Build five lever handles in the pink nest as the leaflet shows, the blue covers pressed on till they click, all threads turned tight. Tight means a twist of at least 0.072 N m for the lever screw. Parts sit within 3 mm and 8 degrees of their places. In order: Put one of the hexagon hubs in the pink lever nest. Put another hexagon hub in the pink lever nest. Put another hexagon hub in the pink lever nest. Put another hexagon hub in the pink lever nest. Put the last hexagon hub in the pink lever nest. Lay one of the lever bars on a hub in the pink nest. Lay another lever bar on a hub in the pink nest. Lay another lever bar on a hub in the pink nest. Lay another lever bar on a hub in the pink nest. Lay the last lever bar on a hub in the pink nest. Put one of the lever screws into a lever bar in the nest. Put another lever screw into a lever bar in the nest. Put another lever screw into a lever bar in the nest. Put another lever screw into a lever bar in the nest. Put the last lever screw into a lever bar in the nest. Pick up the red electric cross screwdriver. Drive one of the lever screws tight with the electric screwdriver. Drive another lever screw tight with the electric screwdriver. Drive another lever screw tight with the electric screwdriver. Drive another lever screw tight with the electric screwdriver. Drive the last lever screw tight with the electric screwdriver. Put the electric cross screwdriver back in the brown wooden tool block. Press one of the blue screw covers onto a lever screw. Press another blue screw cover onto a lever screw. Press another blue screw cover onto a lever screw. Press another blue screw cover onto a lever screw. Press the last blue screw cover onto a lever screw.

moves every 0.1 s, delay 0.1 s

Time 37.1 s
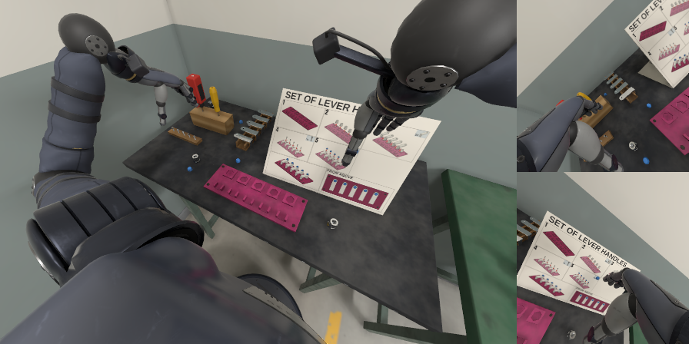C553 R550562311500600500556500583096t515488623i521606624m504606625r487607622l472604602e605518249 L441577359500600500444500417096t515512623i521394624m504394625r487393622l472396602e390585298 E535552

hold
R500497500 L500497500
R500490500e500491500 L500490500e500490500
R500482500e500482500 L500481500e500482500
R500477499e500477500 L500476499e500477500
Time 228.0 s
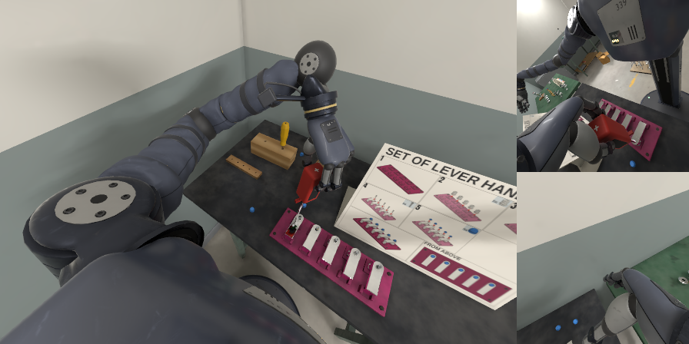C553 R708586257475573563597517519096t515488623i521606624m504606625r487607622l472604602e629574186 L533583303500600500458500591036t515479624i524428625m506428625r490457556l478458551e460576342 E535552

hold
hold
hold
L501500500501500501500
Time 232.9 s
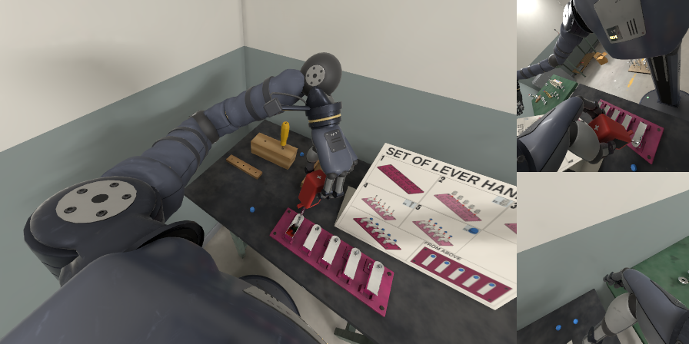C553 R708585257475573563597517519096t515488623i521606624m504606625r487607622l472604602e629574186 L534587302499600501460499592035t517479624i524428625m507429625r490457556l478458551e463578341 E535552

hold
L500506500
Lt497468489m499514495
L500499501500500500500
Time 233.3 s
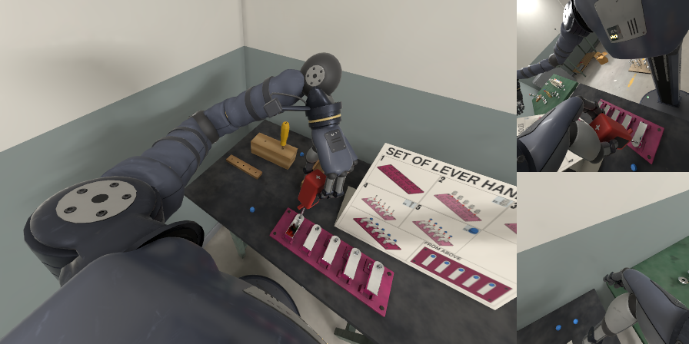C553 R708585257475573563597517519096t515488623i521606624m504606625r487607622l472604602e629574186 L534587302499600501460499592035t522480624i523428625m506431624r490457556l478458551e463578341 E535552

Lt492467489m500511496
Lt490467489i500519495
Lt488468489
Lt486468489
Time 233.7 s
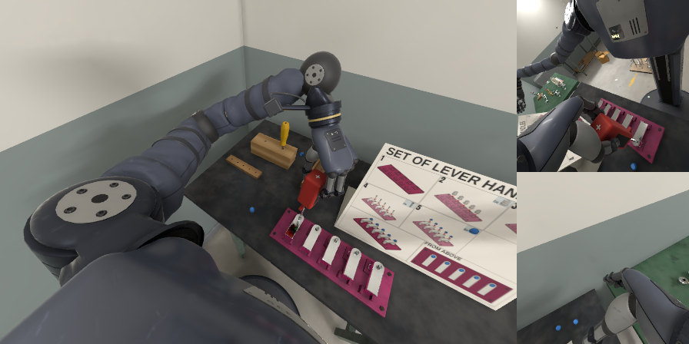C553 R708585256475573563597517519096t515488623i521606624m504606625r487607622l472604602e629574186 L534587302499600501458499591034t525479624i522427625m505432624r490457556l478458551e462578341 E535552

Lt485468489
L499499499500495500500
L499498499500483500500
L498498499500475500500t494468490i499517496m500515495
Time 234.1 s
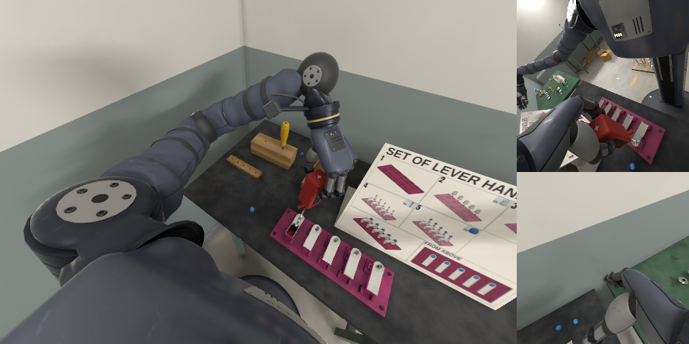C553 R708585256475573563597517519096t515488623i521606624m504606625r487607622l472604602e629574186 L534587302499600501452499588036t514479624i524428625m506428625r490457556l478458551e461578341 E535552

L498497500500472500500
L499496500500475500500t503469491i498515496m499517494
L499496500500481500500t508468491i498513497
L500498500500485500500t511468491
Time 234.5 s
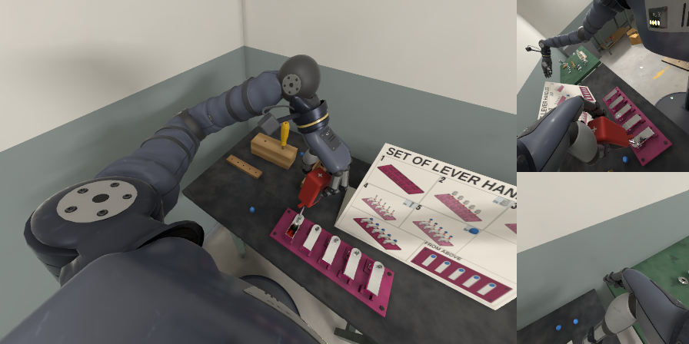C553 R708585256475573563597517519096t515488623i521606624m504606625r487607622l472604602e629574186 L534586301499600500422499563034t505479623i525431625m508427625r490457556l478458551e454577342 E535552

L500499500501487500500
L500499500501488500500
L500498500500489500500t508468490i497514496m498517494
L499498500500491500500
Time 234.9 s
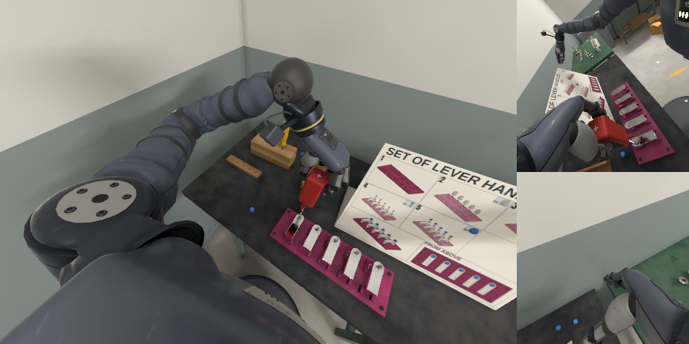C553 R708585256475573563597517519096t515488623i521606624m504606625r487607622l472604602e629574186 L534586301499600500412499547035t509479624i525430626m507428625r490457556l478458551e451576342 E535552

L499499500500493500500t508467490
L500499500500495500500
L500499500
hold
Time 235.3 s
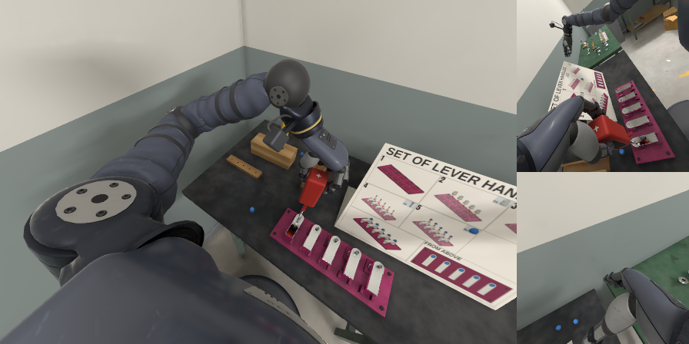C553 R708585256475573563597517519096t515488623i521606624m504606625r487607622l472604602e629574186 L534585302499600500408499538036t513480624i524429626m506428625r490457556l478458551e450575342 E535552

Lt506467489i498516495
hold
hold
hold
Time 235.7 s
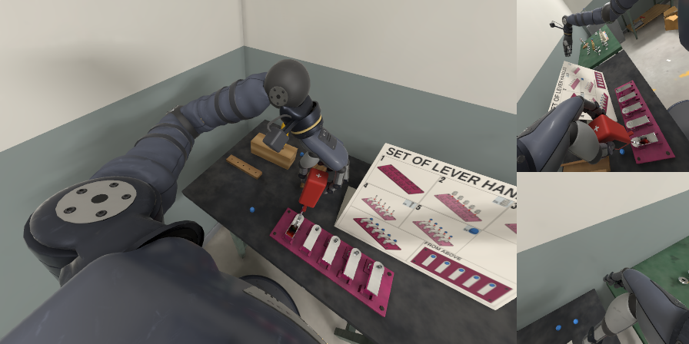C553 R708585256475573563597517519096t515488623i521606624m504606625r487607622l472604602e629574186 L534585302499600500408499538036t514480624i524429625m506429625r490457556l478458551e450575342 E535552

L500499499
hold
L500499499
hold
hold
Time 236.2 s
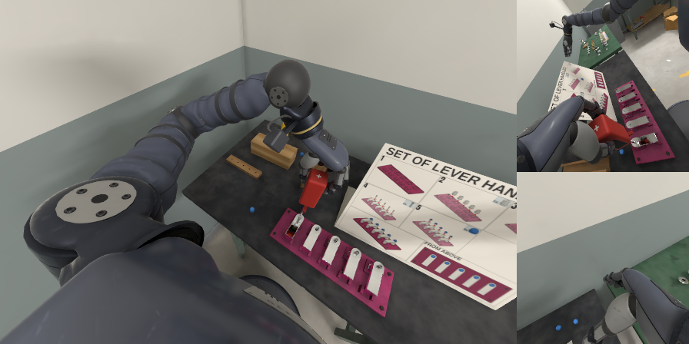C553 R708585256475573563597517519096t515488623i521606624m504606625r487607622l472604602e629574186 L534585301499600500408499538036t515480624i524429625m506429625r490457556l478458551e450575342 E535552

L502494498
L507490494
L519492486
L530497479500499501500
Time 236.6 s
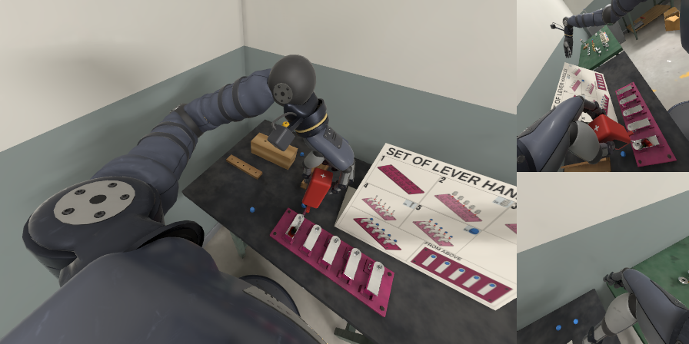C553 R708585256475573563597517519096t515488623i521606624m504606625r487607622l472604602e629574186 L536583300499600500408499538036t515480624i524429625m506429625r490457556l478458551e453574342 E535552

L528500480
L519501486
L508501494
L501499499
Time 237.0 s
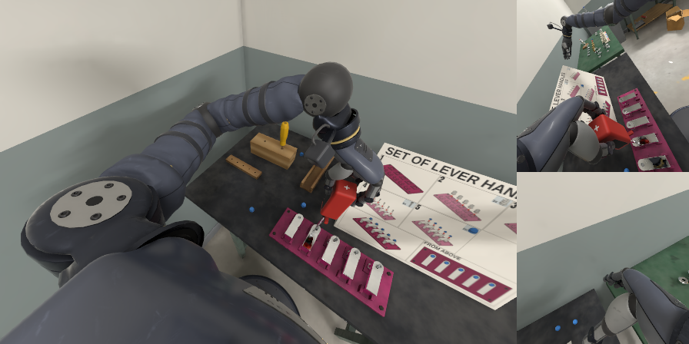C553 R707586257475573563597517519096t515488623i521606624m504606625r487607622l472604602e629574186 L546584293498600500407498538036t515480624i524429625m506429625r490457556l478458551e466573342 E535552

hold
hold
L501500500
L501501501500500499500
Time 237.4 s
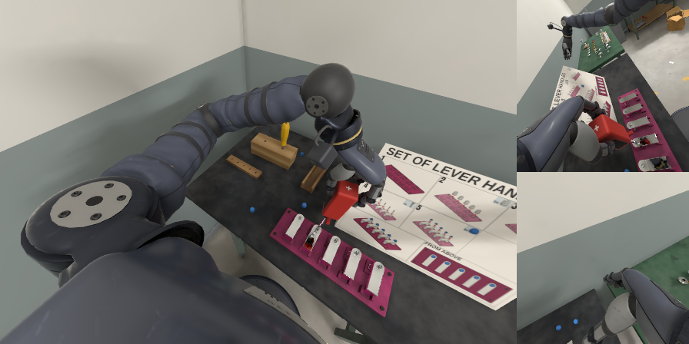C553 R708585256475573563597517519096t515488623i521606624m504606625r487607622l472604602e629574186 L547584293498600500407498537036t515480624i524429625m506429625r490457556l478458551e468573342 E535552

L500501501
hold
hold
hold
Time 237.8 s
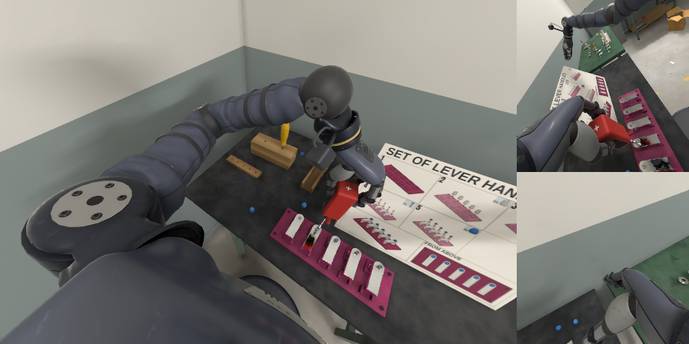C553 R708585256475573563597517519096t515488623i521606624m504606625r487607622l472604602e629574186 L547584293499600500407499537036t515480624i524429625m506429625r490457556l478458551e467574342 E535552

hold
L499502500
L498504500
L498505500
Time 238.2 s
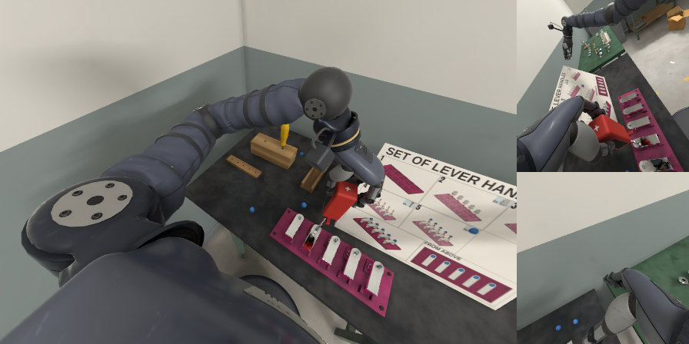C553 R708585257475573563597517519096t515488623i521606624m504606625r487607622l472604602e629574186 L547585293499600500407499537036t515480624i524429625m506429625r490457556l478458551e467574342 E535552

L499506499
L500507499
hold
L500506501
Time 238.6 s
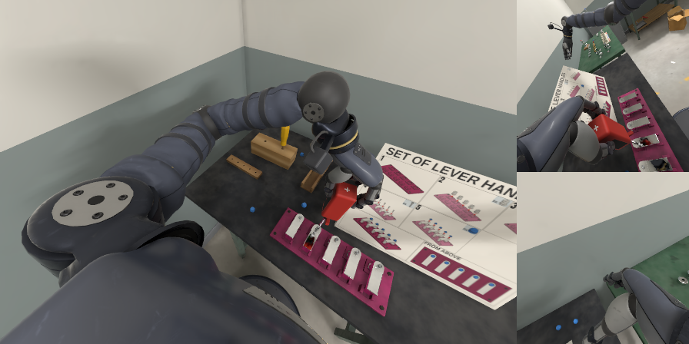C552 R708585257475573563597517519096t515488623i521606624m504606625r487607622l472604602e629574186 L547586293500600500407500537035t515480624i524429625m506429625r490457556l478458551e467575342 E535552

L499506502499501501500
L499506501
hold
hold
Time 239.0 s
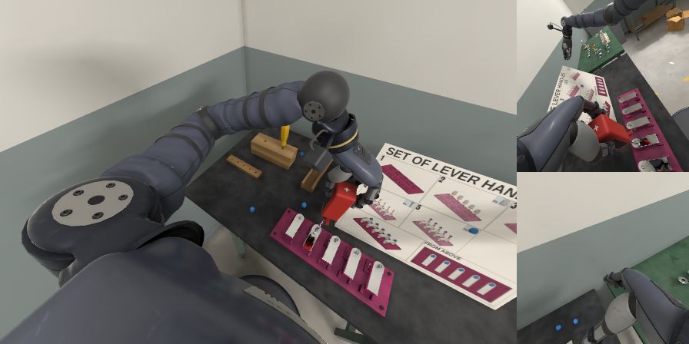C553 R708585257475573563597517519096t515488623i521606624m504606625r487607622l472604602e629575186 L547586293499600500407500538035t515480624i524429625m506429625r490457556l478458551e466575342 E535552

hold
hold
L499506500
L500506500
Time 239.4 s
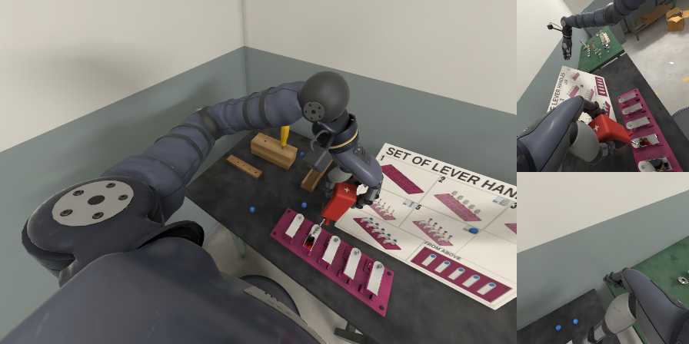C553 R708585257475573563597517519096t515488623i521606624m504606625r487607622l472604602e629574186 L547586293499600500407499538035t515480624i524429625m506429625r490457556l478458551e466575342 E535552

hold
hold
L500506501
hold
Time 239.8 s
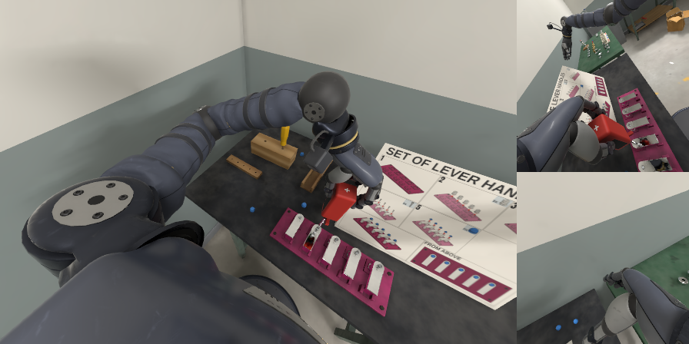C553 R708585257475573563597517519096t515488623i521606624m504606625r487607622l472604602e629574186 L547586293499600500407499538035t515480624i524429625m506429625r490457556l478458551e466575342 E535552

L499506501
hold
L499506500500501500500
hold
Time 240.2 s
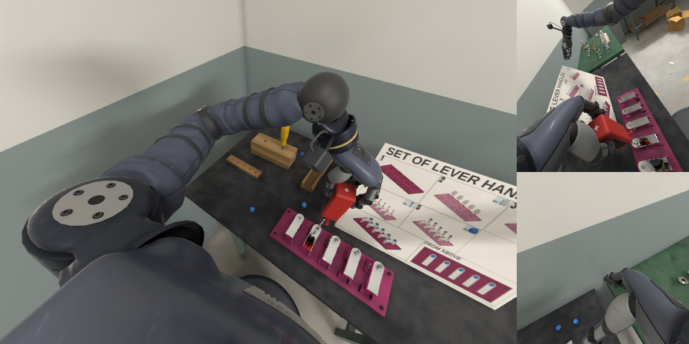C553 R708585257475573563597517519096t515488623i521606624m504606625r487607622l472604602e629574186 L547586293499600500408500538035t515480624i524429625m506429625r490457556l478458551e466575342 E535552

L500505500
hold
L500506501t503468490i498517495m500515495
hold
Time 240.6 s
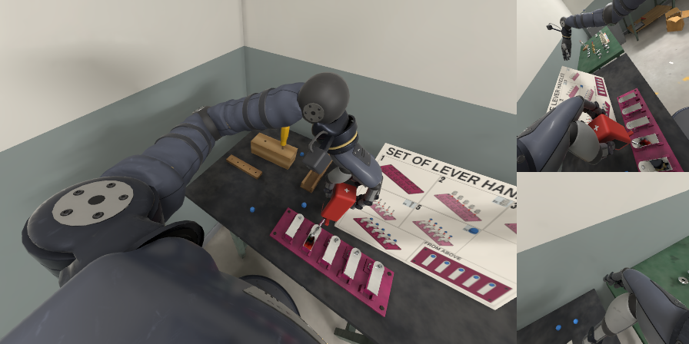C553 R708585257475573563597517519096t515488623i521606624m504606625r487607622l472604602e629574186 L547586293500600500408500539035t515480624i524429625m506429625r490457556l478458551e466575342 E535552

hold
hold
L500506500500501501500
hold
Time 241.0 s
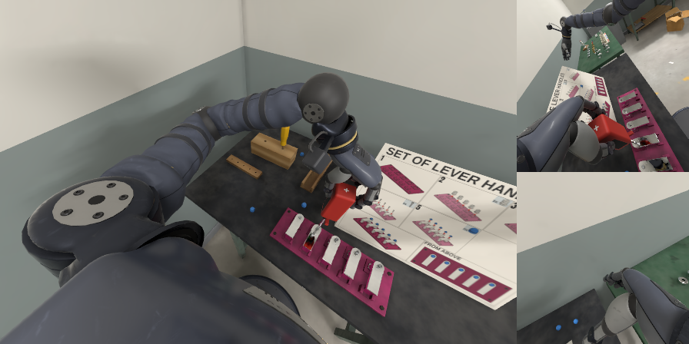C553 R708585257475573563597517519096t515488623i521606624m504606625r487607622l472604602e629574186 L547586293500600500408500539035t515480624i524429625m507429625r490457556l478458551e466575342 E535552

L499506500
hold
hold
L500506501
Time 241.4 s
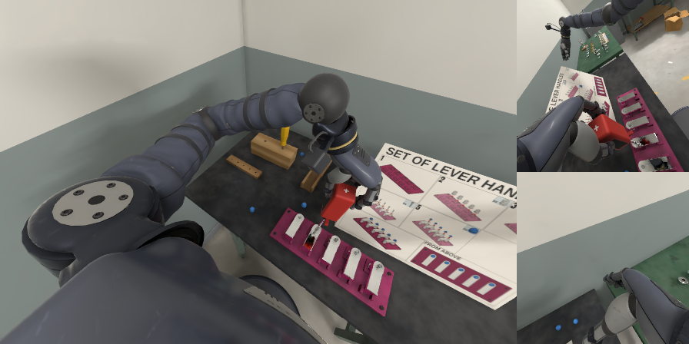C553 R708585257475573563597517519096t515488623i521606624m504606625r487607622l472604602e629574186 L547587293499600500408499539035t515480624i524429625m507429625r490457556l478458551e466575342 E535552

L500506500
hold
hold
hold
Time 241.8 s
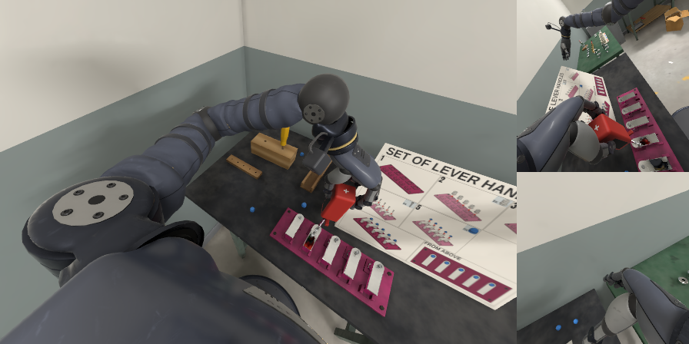C553 R708585257475573563597517519096t515488623i521606624m504606625r487607622l472604602e629574186 L547587293499600500408499539035t517480624i524429625m507429624r490457556l478458551e466576342 E535552

Lt500468490
hold
Lt497467490
L500499500500500500500
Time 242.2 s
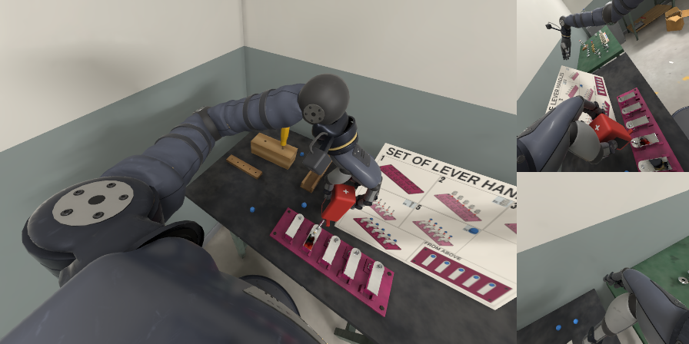C553 R708585257475573563597517519096t515488623i521606624m504606625r487607622l472604602e629574186 L547587293499600500408499538035t520480624i523428625m506431624r490457556l478458551e466576342 E535552

Lt494467490m500512496
hold
Lt490467489m500511496
Lt487467489m500510496
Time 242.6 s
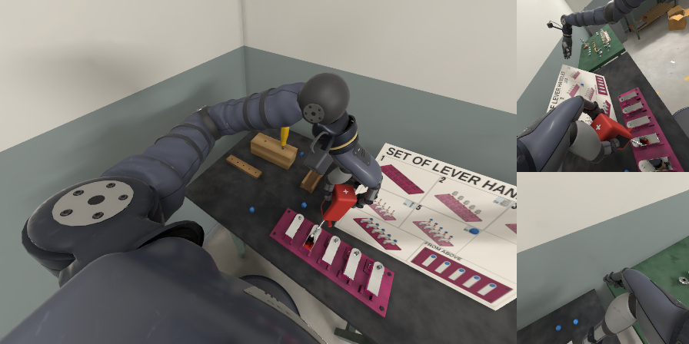C553 R708585256475573563597517519096t515488623i521606624m504606625r487607622l472604602e629574185 L547586293499600500407499537035t525480624i522427625m506432624r490457556l478458551e466575341 E535552

hold
Lt485467489i500519495
hold
hold
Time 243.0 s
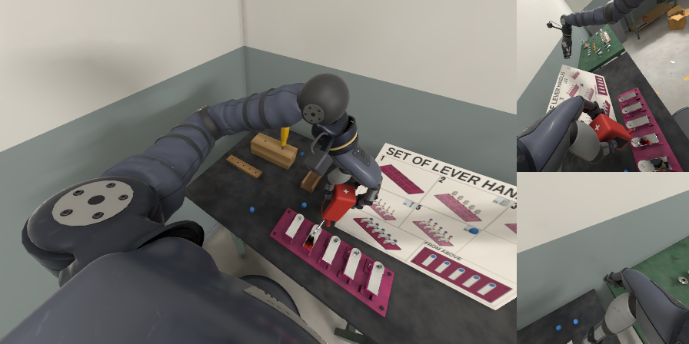C553 R708585257475573563597517519096t515488623i521606624m504606625r487607622l472604602e629574186 L546587293499600500407499537035t517479624i523428625m506429625r490457556l478458551e466575342 E535552

Lt494469490i499518496m500515495
hold
Lt500469490i498516496
L500500501500496500500
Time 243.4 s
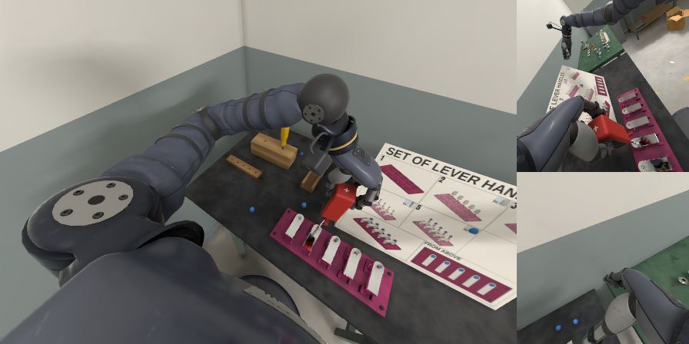C553 R708585256475573563597517519096t515488623i521606624m504606625r487607622l472604602e629574186 L547587293499600500407499538035t511479624i524429625m507428625r490457556l478458551e466575342 E535552

L499499500500484500500
L499498500500475500500
L499497500500472500500t505469491m499517494
L499496499501474500500
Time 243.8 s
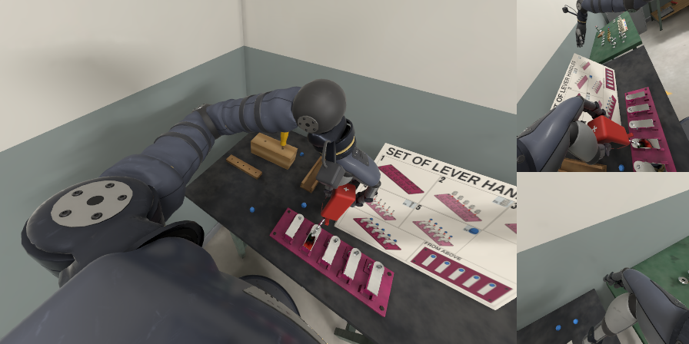C553 R708585256475573563597517519096t515488623i521606624m504606625r487607622l472604602e629574186 L546586293500600499401500512035t507479624i524430625m507427625r490457556l478458551e466574342 E535552

L499497499501480501500t508469491
L499498500500484501500
L500499500500486500500t509468491
L500499500501487500500
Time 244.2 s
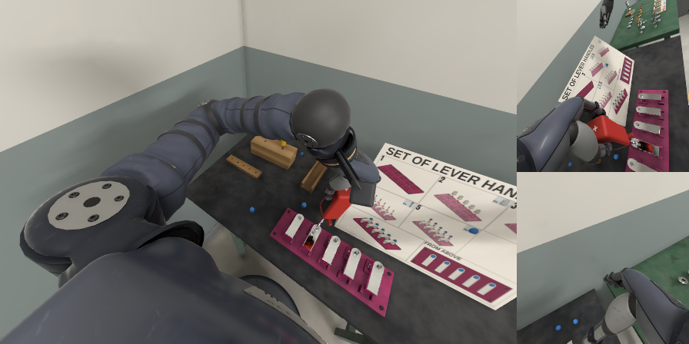C553 R708585257475573563597517519096t515488623i521606624m504606625r487607622l472604602e629574186 L546586293499600499402499482035t509479624i524430625m507428625r490457556l478458551e470571342 E535552

L499498500501489500500
L499498500500491500500
L500499499500493500500t506467490i498516496e504493501
L500499499500495500500
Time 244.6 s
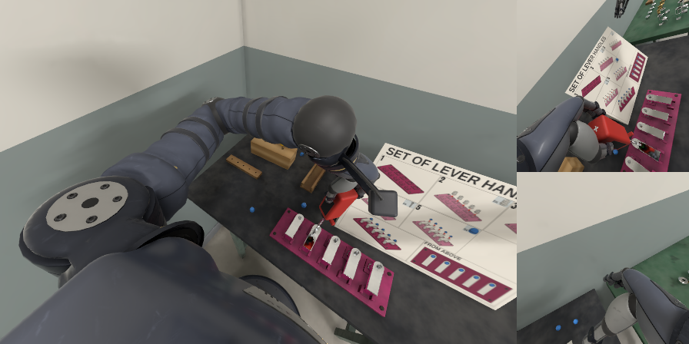C553 R708585256475573563597517519096t515488623i521606624m504606625r487607622l472604602e629574186 L546585293500600499406499467035t512480624i524430625m507428625r490457556l478458551e474569342 E535552

L500498500500497500500
hold
Lt506467489
L499499500
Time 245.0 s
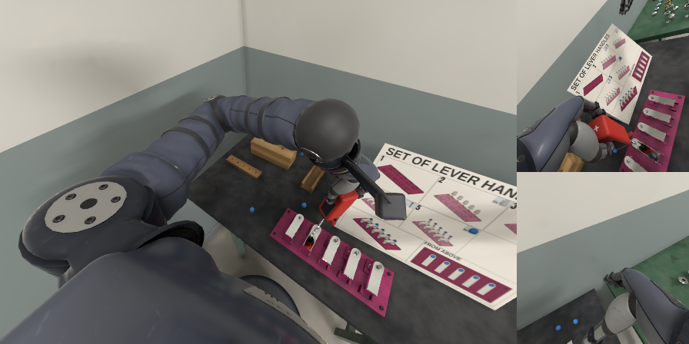C553 R708586256475573563597517519096t515488623i521606624m504606625r487607622l472604602e629574186 L546586293500600499407499464036t513480624i524429626m507428625r490457556l478458551e475568342 E535552

L499497500
L500493499500502500500
L503491497500508500500
L510494493500517500500
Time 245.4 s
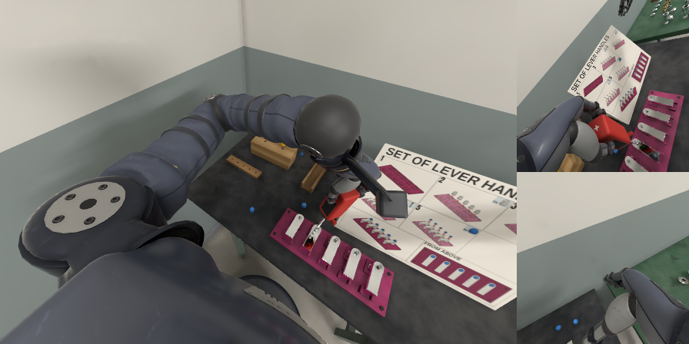C553 R708586256475573563597517519096t515488623i521606624m504606625r487607622l472604602e629574186 L546584293500600499406499466036t514479624i525429626m507428625r490457556l478458551e475567342 E535552

L516497490500525500500t506467490i497517495
L518499487499531500500
L518499487499533500500
L516499488499530500500
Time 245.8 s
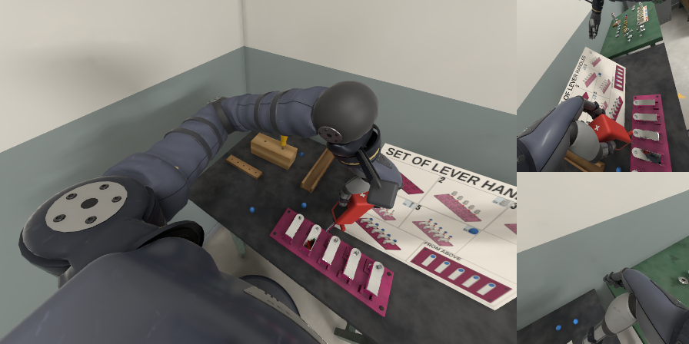C553 R708586256475573563597517519096t515488623i521606624m504606625r487607622l472604602e629574186 L553583288498600499400498505036t516480625i524429626m507429625r490457556l478458551e477569341 E535552

L513499490500524499500
L510500492500517499500
L506501495500509500500t502467489
L502500497500504500500
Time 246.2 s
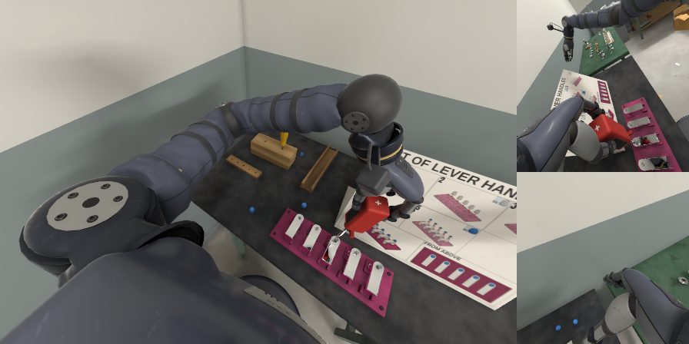C553 R708586256475573563597517519096t515488623i521606624m504606625r487607622l472604602e629574186 L558584284498600500407498536036t517480625i523429626m507429625r490457556l478458551e481571339 E535552

hold
L499499500
hold
L500500501499499500500
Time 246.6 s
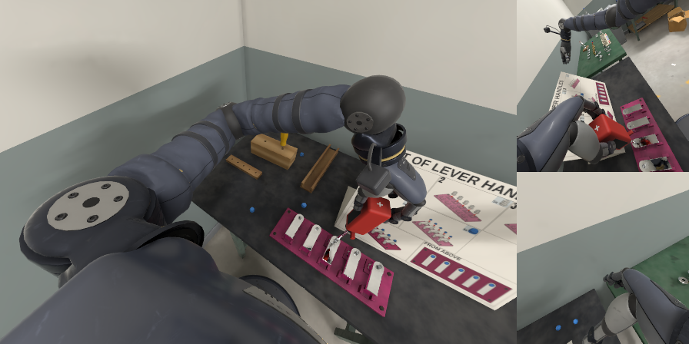C553 R708586256475573563597517519096t515488623i521606624m504606625r487607622l472604602e629574186 L559584284498600500407498538036t516480625i523429626m507429625r490457556l478458551e482571339 E535552

L500501502
L500501502499500500500
L500500501
Lt501467489
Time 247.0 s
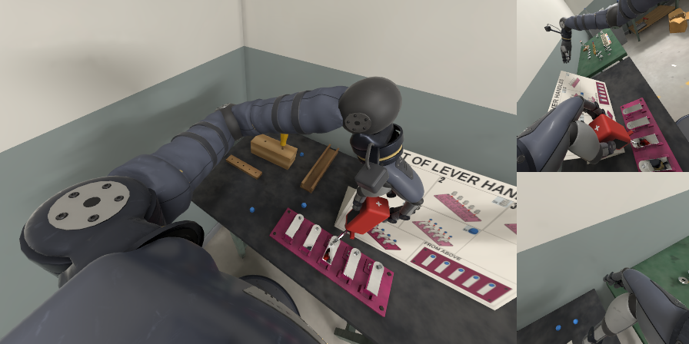C553 R708586256475573563597517519096t515488623i521606624m504606625r487607622l472604602e629574186 L559585285498600499407499537036t516480625i523429626m507429625r490457556l478458551e482572339 E535552

hold
hold
L499500499
L499503499
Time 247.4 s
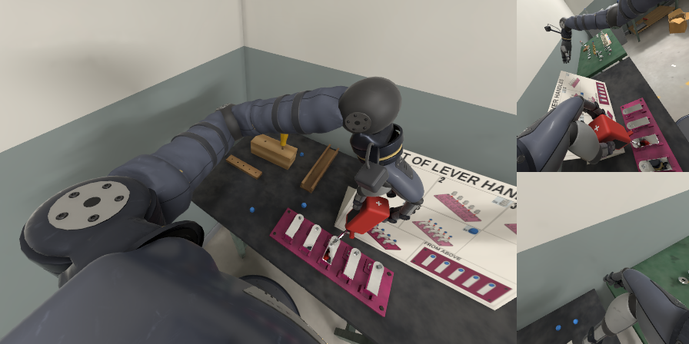C553 R708586256475573563597517519096t515488623i521606624m504606625r487607622l472604602e629574186 L559585285498600499407499538035t515480624i523429626m507429625r490457556l478458551e482572339 E535552

L500505499
L500506500
L499507500
L499507500
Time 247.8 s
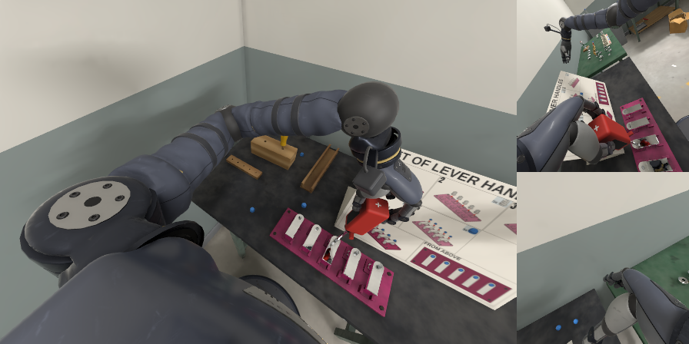C553 R708586257475573563597517519096t515488623i521606624m504606625r487607622l472604602e629575186 L559586284499600499407500538035t515480624i523429625m507429625r490457556l478458551e482573339 E535552

hold
L500507501500501501500
hold
hold
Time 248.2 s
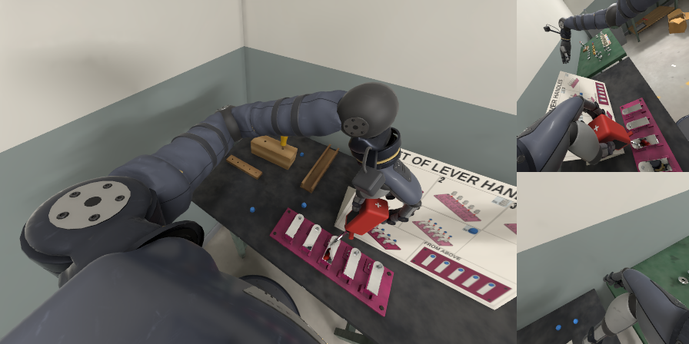C553 R708586257475573563597517519096t515488623i521606624m504606625r487607622l472604602e629575186 L559586284499600499408499538035t515480624i523429625m507429625r490457556l478458551e482573339 E535552

hold
hold
L500507501
hold
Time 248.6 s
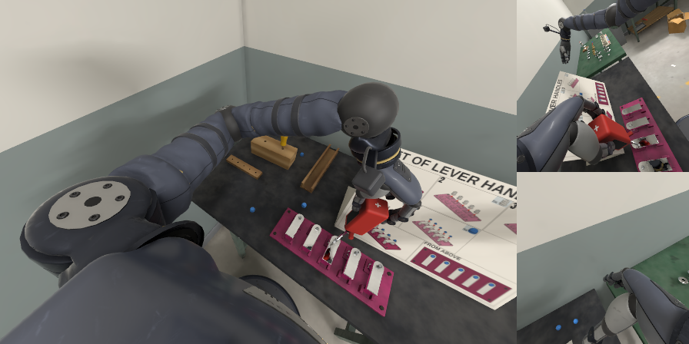C553 R708586257475573563597517519096t515488623i521606624m504606625r487607622l472604602e629575186 L559586284499600499408499538035t515480624i523429625m507429625r490457556l478458551e482573339 E535552

hold
L499507501
L499507501500501500500
L499507500
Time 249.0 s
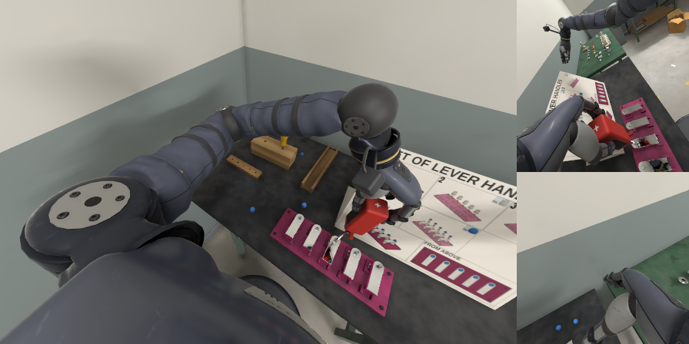C553 R708586257475573563597517519096t515488623i521606624m504606625r487607622l472604602e629575186 L559586284499600499408499538035t515480624i523429625m507429625r490457556l478458551e481573339 E535552

hold
L500507500
hold
L500507501
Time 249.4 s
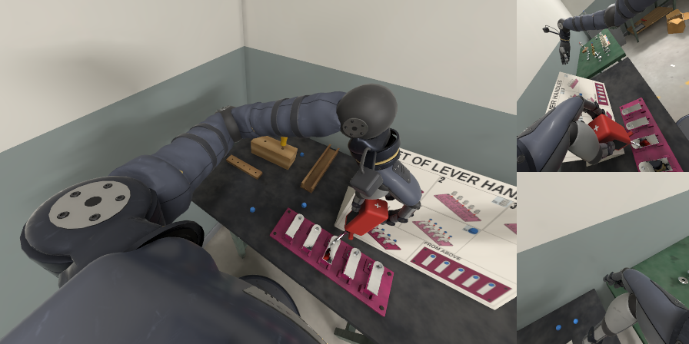C553 R708585257475573563597517519096t515488623i521606624m504606625r487607622l472604602e629575186 L559586284499600499408500539035t515480624i523429625m507429625r490457556l478458551e481574339 E535552

hold
hold
L500507501
hold
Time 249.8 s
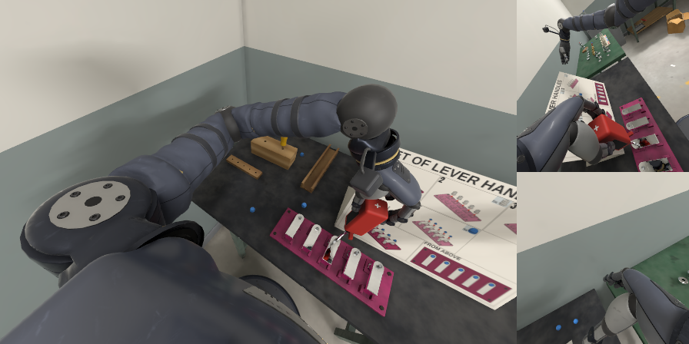C553 R708585257475573563597517519096t515488623i521606624m504606625r487607622l472604602e629575186 L559586284499600499408500539035t515480624i523429625m507429625r490457556l478458551e481574339 E535552

L499507501500501501500
L499507501
hold
L500507501
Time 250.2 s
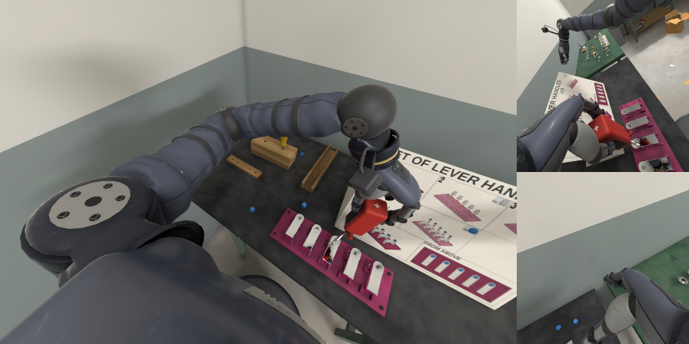C553 R708585257475573563597517519096t515488623i521606624m504606625r487607622l472604602e629575186 L559587284499600499408499540035t515480624i523429625m507429625r490457556l478458551e481574339 E535552

hold
hold
hold
L499507501
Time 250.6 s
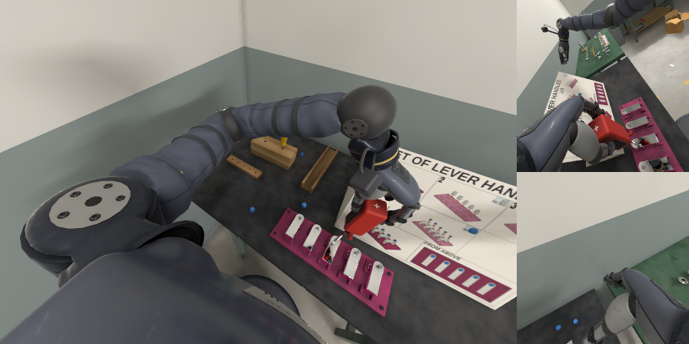C553 R708585257475573563597517519096t515488623i521606624m504606625r487607622l472604602e629575186 L559587284499600499408499540035t515480624i523429625m507429625r490457556l478458551e481574339 E535552

hold
hold
L500506500500501501500
hold
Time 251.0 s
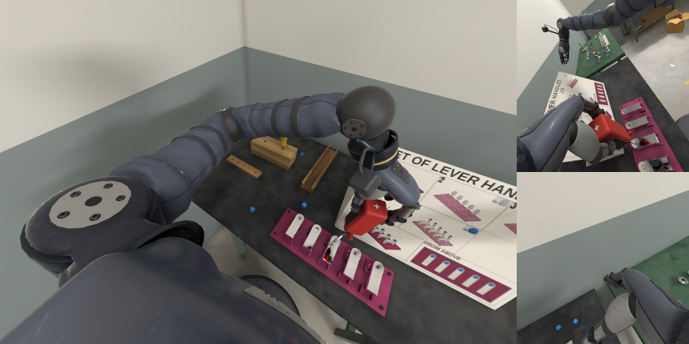C553 R708585257475573563597517519096t515488623i521606624m504606625r487607622l472604602e629575186 L559587284499600499408499540035t517480624i523429625m507430624r490457556l478458551e481574339 E535552

L500507501
L499507501500501500500t497467490i500517496m499513496
L500499500500500500500t493467489i500518495m499511496
hold
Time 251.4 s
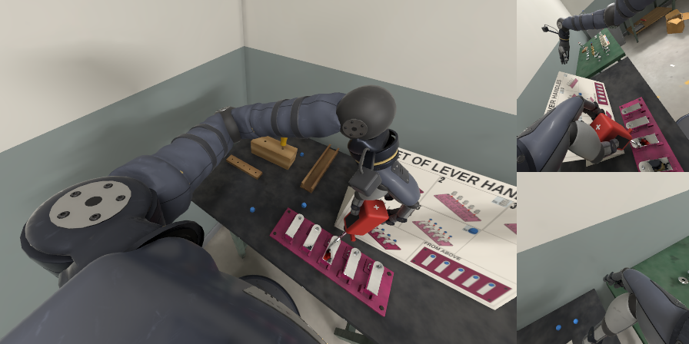C553 R708585257475573563597517519096t515488623i521606624m504606625r487607622l472604602e629575186 L559587285499600499408500539035t524480624i523428625m506432624r490457556l478458551e481574339 E535552

Lt489467489
hold
L499500499t484467489m501509497
Lt483467489
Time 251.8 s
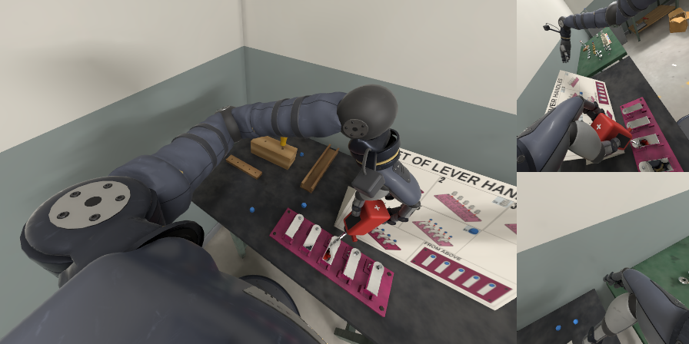C553 R708586256475573563597517519096t515488623i521606624m504606625r487607622l472604602e629574186 L559587284499600499407499538034t526480624i522427625m505433624r490457556l478458551e481574339 E535552

L499499499500495500500t482467489
L498499500500483500500t481467489
L498498500500476500500
L498497500500474500500t485467489i500518496
